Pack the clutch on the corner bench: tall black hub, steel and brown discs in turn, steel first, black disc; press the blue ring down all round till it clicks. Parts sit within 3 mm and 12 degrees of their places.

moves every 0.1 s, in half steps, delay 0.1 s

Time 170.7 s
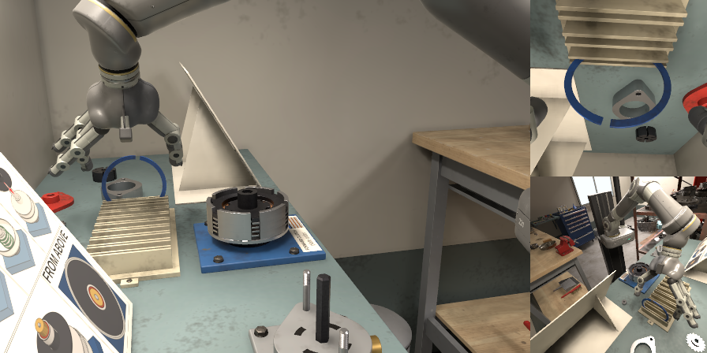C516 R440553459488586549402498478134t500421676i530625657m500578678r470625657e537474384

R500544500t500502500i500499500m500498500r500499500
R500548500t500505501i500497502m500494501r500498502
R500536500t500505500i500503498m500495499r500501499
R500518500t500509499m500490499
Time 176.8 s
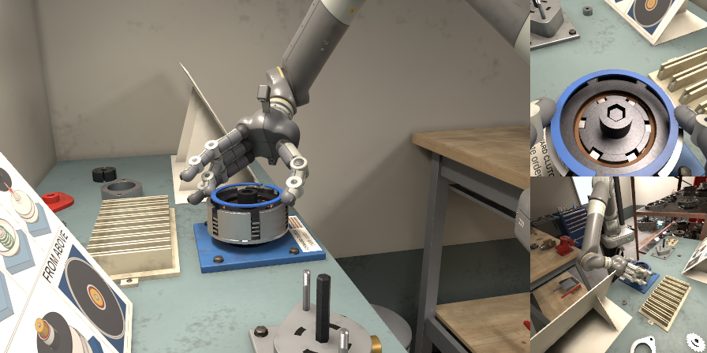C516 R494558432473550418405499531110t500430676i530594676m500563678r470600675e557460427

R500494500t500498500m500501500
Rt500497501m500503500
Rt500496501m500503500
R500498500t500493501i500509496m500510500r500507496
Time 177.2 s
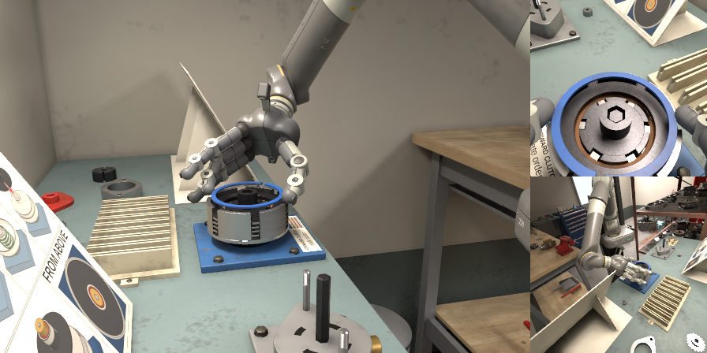C516 R494558432473550418405499531118t500425677i530594676m500566679r470600675e557459427

Rt500494500i500519490m500511500r500515491
Rt500496499i500520489r500519487
Rt500500499i500522484m500496499r500519486
R500490500t500507499m500490499
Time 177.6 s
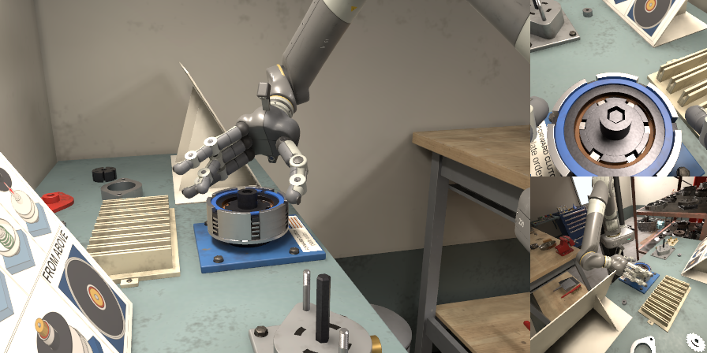C516 R494557432473550418405499531127t500422676i530618662m500572678r470618663e557459427

R501480498504500499500m500490499
R502470494513500497500t500507500m500488500
R502466492521500493500t500507499m500487500
R500474494528500489500t500508499m500487500e519464439
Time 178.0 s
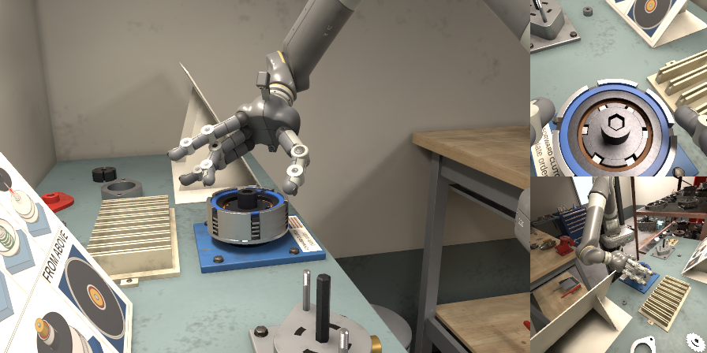C516 R495552431474558423405499531107t500429676i530624657m500560678r470622659e561453421

R499488496534500489500t500509500m500489500
R500496494537500487500t500509500m500495500
R499496496537500487500t500509500m500496500
R499496498536500489500t500510500
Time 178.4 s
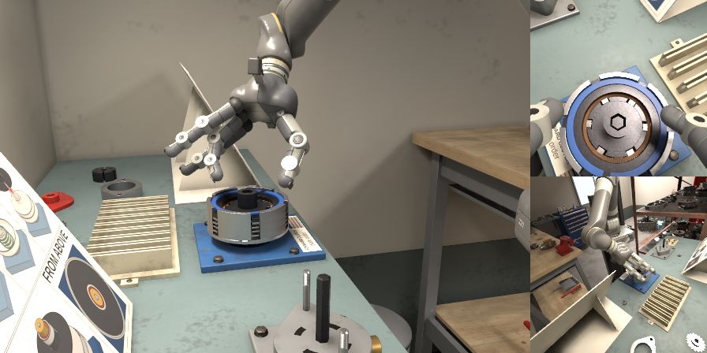C516 R494550430481580444405499531087t500440676i530624657m500550678r470623659e566447408

R499498496537500487500t500510500
R499498496535500487500t500501500i500500501m500495500
R497496495537500487500t500510500i500496504m500481498r500499501
R497498495537500487500t500501500i500500501m500499500r500502498
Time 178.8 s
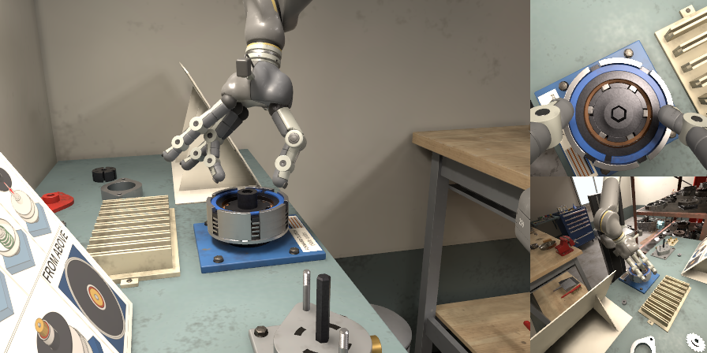C516 R494550430488593465405500531075t500445676i530624657m500544678r470622659e571443397

R500498494536498489500t500504500m500505501
R499502496536498489500i500502498
R499506496535500487500m500505500r500503497
R497514495528500489500
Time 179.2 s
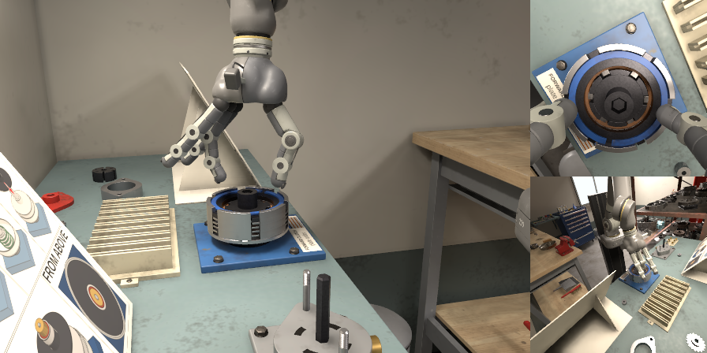C516 R494551429497600493405500531076t500449676i530622659m500548678r470622660e573441389

R497522497521500493500i500503497r500504496
R500520500511500497500
R502510501
R502504501
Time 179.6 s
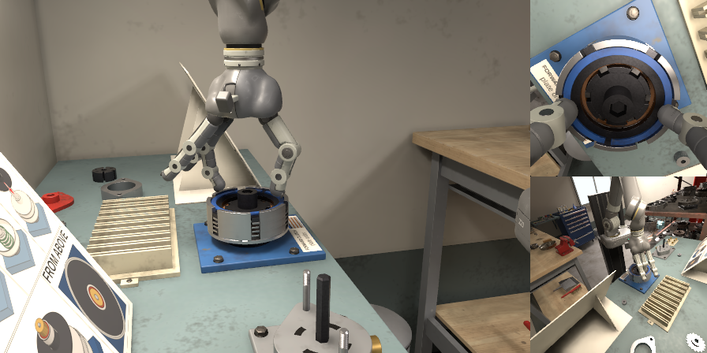C516 R494554430499600500405499531076t500449676i530622659m500548678r470622660e572442385

hold
hold
hold
R500510500e490506491
R500522500e486508492
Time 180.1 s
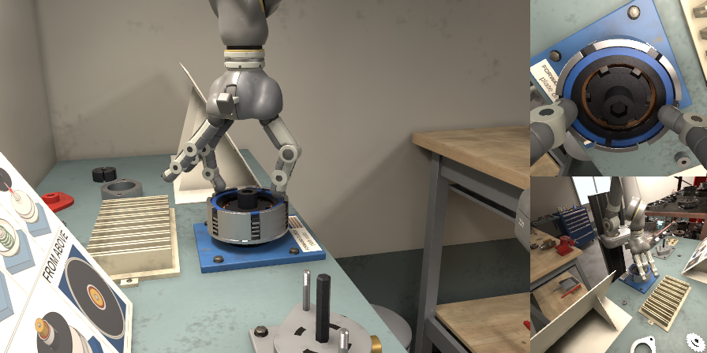C516 R494556430499600500405499531076t500449676i530622659m500548678r470622660e571443384

R501526498
R500522500
R500524500
R500526500m500502501
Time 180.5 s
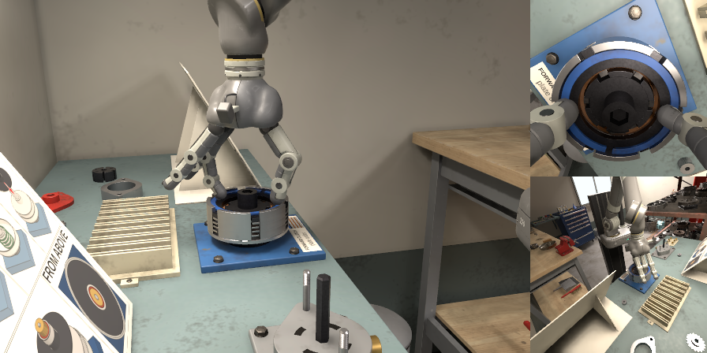C516 R494558429500600500405500531074t500449675i530622659m500547677r470622660e569444384

R500516500
R502504501
R502490501
R500478500500504500500m500503501
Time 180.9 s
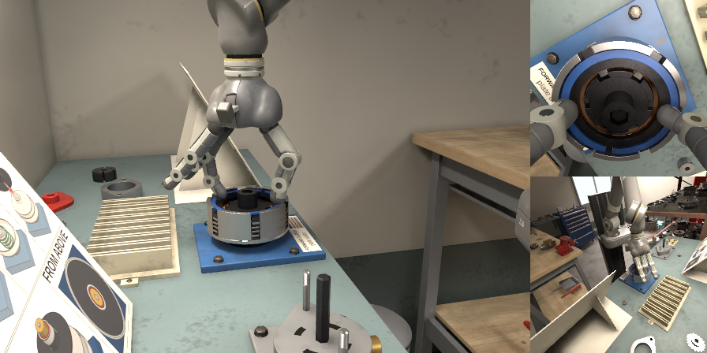C516 R494556430500600500405500531076t500449676i530622659m500549678r470622660e570443384

R498480499500530500500m500501500
R500492500500562500500
R500500500500586500500m500499499
R500500500500600500500e483516462
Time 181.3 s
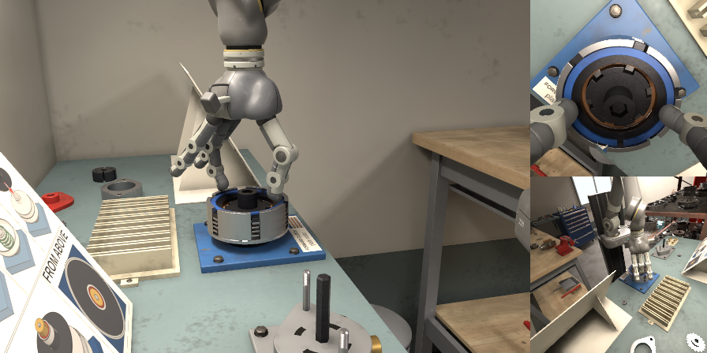C516 R494554430500600500434500575076t500449676i530622659m500549678r470622660e570444381

R500500500500598500500
R499502498500586500500
R500512500500552500500
R501520502
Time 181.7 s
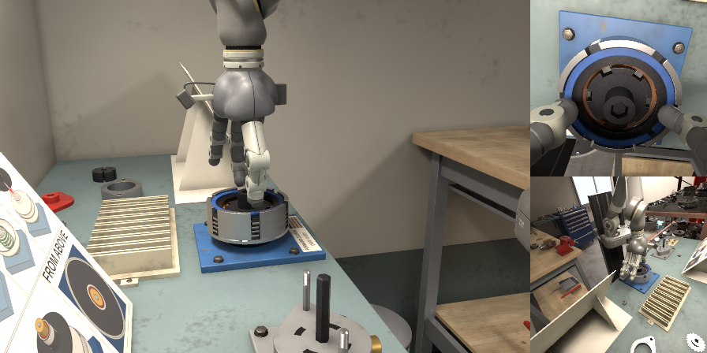C516 R494556429500600500479500598076t500449676i530622659m500548678r470622660e566448374

R501524502
R500524500
R500526500m500501501
R500526500
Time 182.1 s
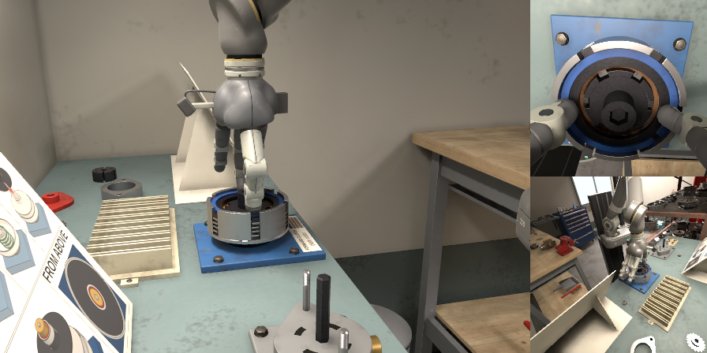C516 R494558430500600498479502598075t500449675i530622659m500547677r470622660e564448375

R500516500m500502501
R501504498
R501490498m500503501
R500478500504504501500t500500501
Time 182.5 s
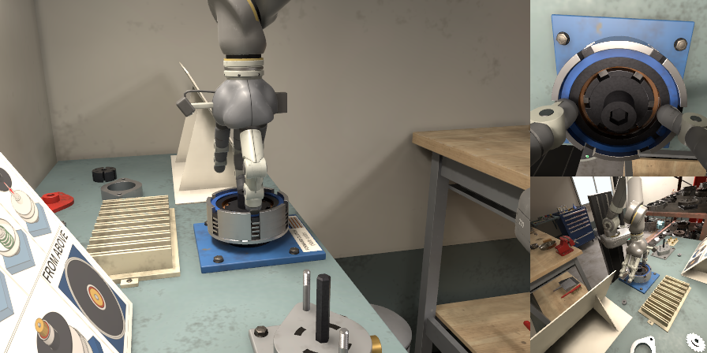C516 R494556429500600499480501598076t500449676i530622659m500549678r470622660e565448374

R500480500502530501500m500501500
R500492500502560501500e488514468
R498500499502586501500m500499500e477528454
R500500500500600500500
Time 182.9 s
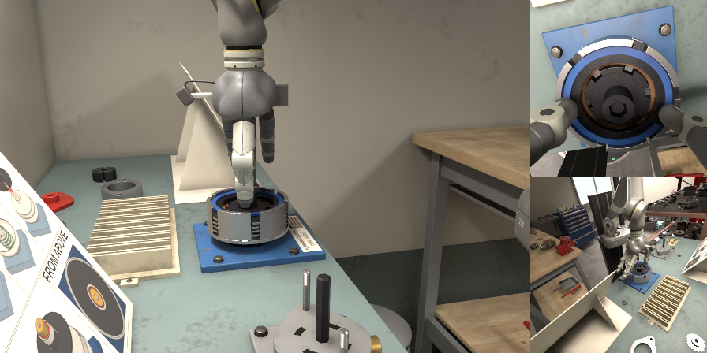C516 R494555429500600500522500598077t500449676i530622659m500549678r470622660e564451368

R502500501500598500500
R500502500500586500500
R498512499500552500500
R500520500
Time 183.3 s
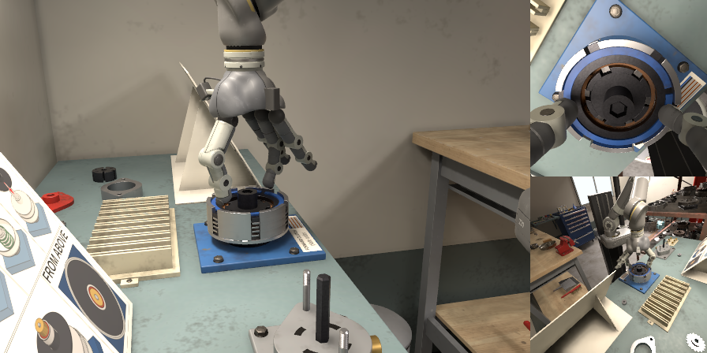C516 R494555429500600500574500567076t500449676i530622659m500549678r470622660e559458360

R501524502
R502524501
R500526500m500501500
R500528500
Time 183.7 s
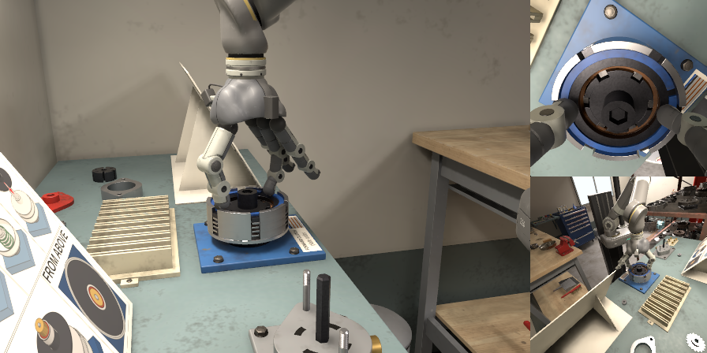C516 R494558430498600499574502567074t500450676i530622659m500546678r470622660e558458361

R500518500e489516489
R500506500m500503500
R500492500m500504500
R500480500m500504500
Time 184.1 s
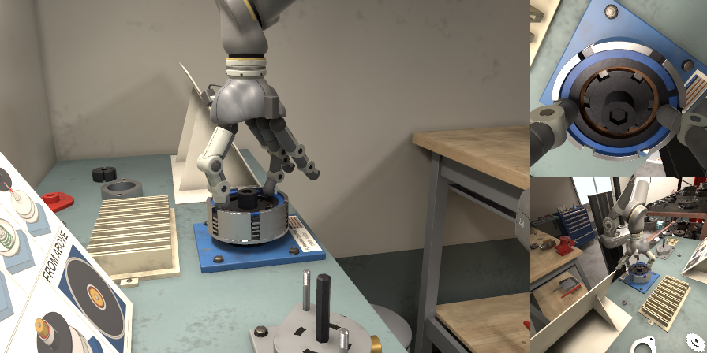C516 R494557430499600499574501567076t500449676i530622659m500548678r470622660e558458360

R501480498m500501501
hold
Rm500499500
Rm500499500
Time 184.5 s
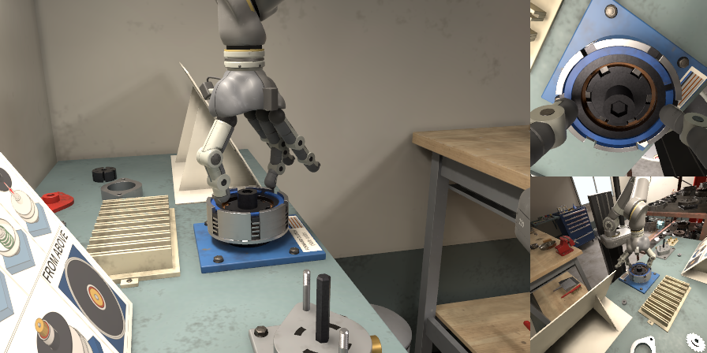C516 R494555429500600500574500567077t500449676i530622659m500549678r470622660e559458360

R499498502
R499492502
R500478500t500495500m500504500
R501450498t500487500m500513500
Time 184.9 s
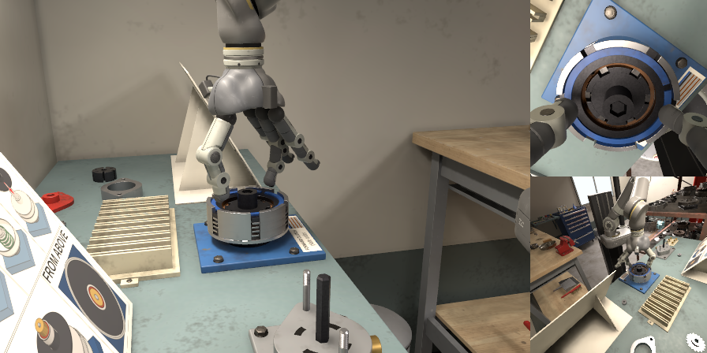C516 R494551429500600500574500567080t500448676i530622659m500551678r470622660e560457360

R500422500t500479500m500521500
R500408500t500475500m500525500
R502406501t500471499m500527499
R500414500t500477499m500522499
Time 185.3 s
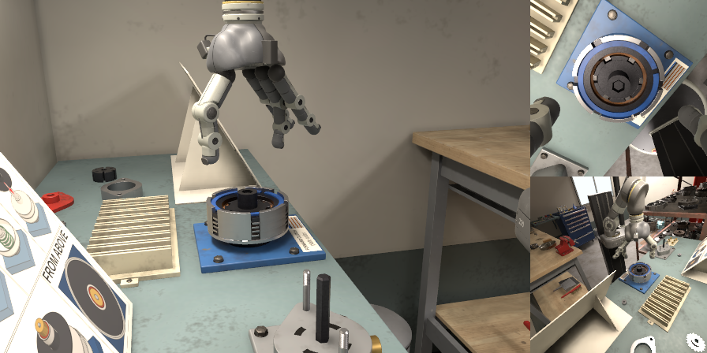C516 R494531429499600501574500567139t500419677i530622659m500581679r470622660e567451363

R500428500t500486500
R500456500
R500480500t500496499
R498494499
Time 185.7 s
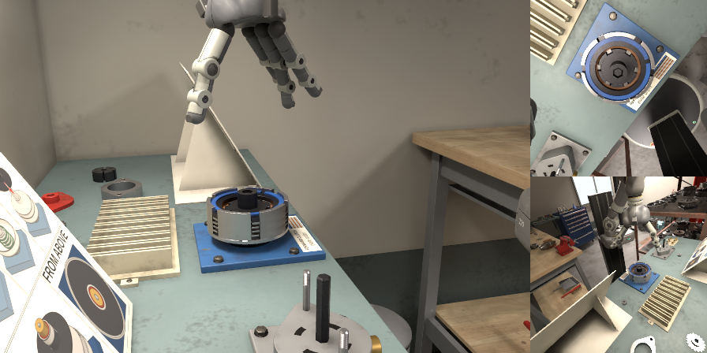C516 R494522429500600501574500567152t500409677i530622659m500590678r470622660e570448365

R500498500t500498499
R500500500
hold
hold
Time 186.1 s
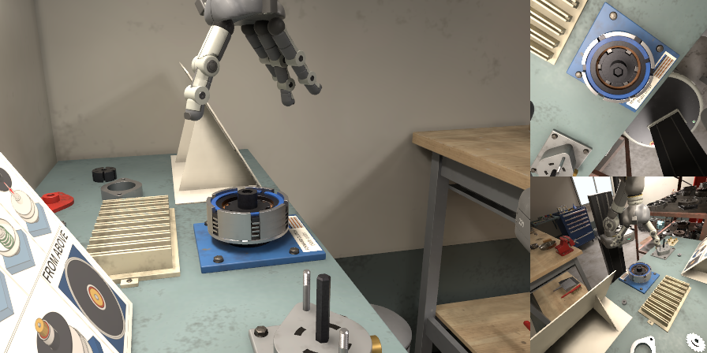C516 R494522429500600500574500567152t500407676i530622659m500590678r470622660e569448365

hold
hold
hold
hold
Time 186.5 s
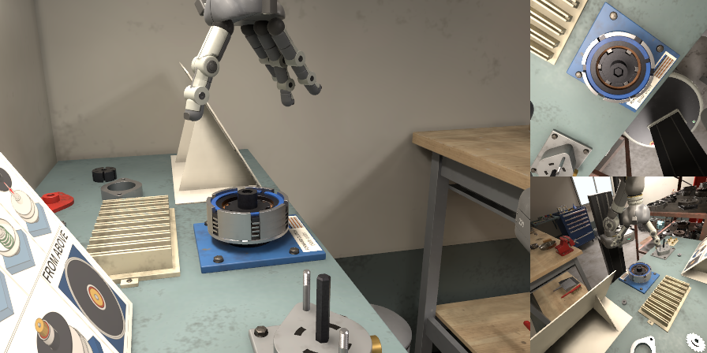C516 R494522429500600500574500567152t500407676i530622659m500590678r470622660e569448365

done
